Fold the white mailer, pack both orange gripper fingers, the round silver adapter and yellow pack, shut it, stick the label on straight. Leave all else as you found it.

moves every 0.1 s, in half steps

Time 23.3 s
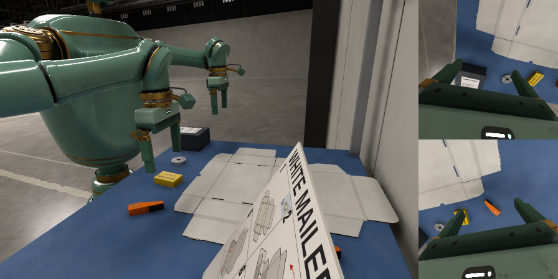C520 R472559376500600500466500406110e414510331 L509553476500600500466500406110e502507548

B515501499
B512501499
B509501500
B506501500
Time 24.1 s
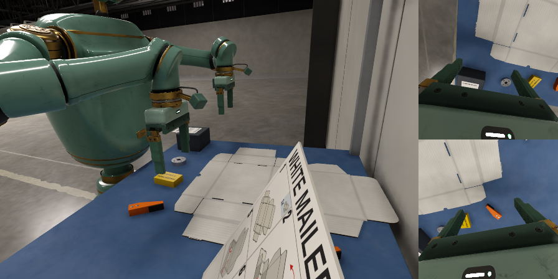C520 R476560374500600500466500406107e420510329 L514553475500600500465500406110e508507546

R498562501500500500460 L498580501500500500460
R498584501500500500460 L496606501500500500460
R496588501499500498460 L496612501
R496576501499502498460 L496596501
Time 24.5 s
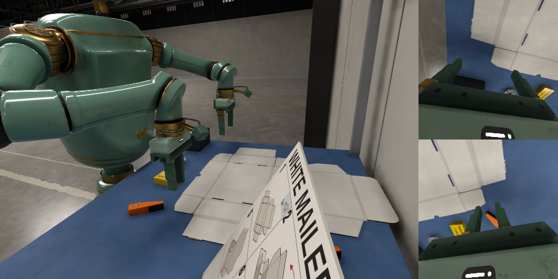C520 R476575375500600500466500406030e418519331 L513573475499600500466500406110e505519546

R496556501499502498470 L497574503499502498500e478548500
R498528501 L498538501499502498460
L498512501499500498460
L500500500499500498460
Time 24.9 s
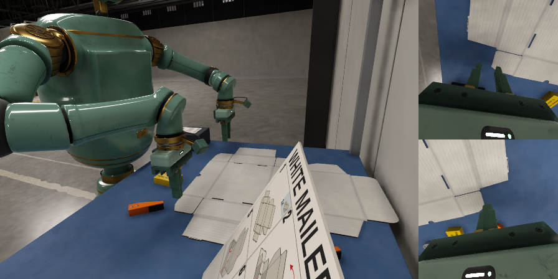C520 R476583375500600500465500406000e417523332 L513583475500600500465500406015e502526546

L500500500500500500470
hold
hold
hold
R500520500 L501520502
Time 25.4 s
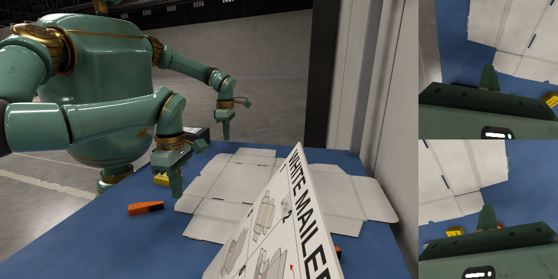C520 R476583375500600500465500406000e417523332 L513583475500600500465500406000e502526546

R499544498 L503542501
R499560498 L503558501
R499560498 L503558501
R497550499 L501550502
